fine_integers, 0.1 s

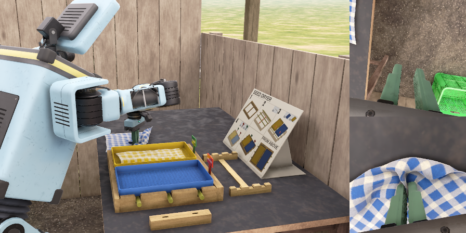R 514 -24 14, 2 0 -100, -97 -26 -1, 5. L 381 278 195, 0 0 -100, -76 64 0, 20. Base. Camera -641 -1131 600, 76 58 -28, 61 -79 1
51419,-2406,1408,-24842,19110,-227,489,38147,27762,19550,-13246,28475,-27,1978,0,0,0

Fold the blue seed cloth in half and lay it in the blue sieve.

51395,-2585,1006,-24875,19165,-220,687,38183,27744,19541,-13247,28477,-21,1978,-20,-16,-4
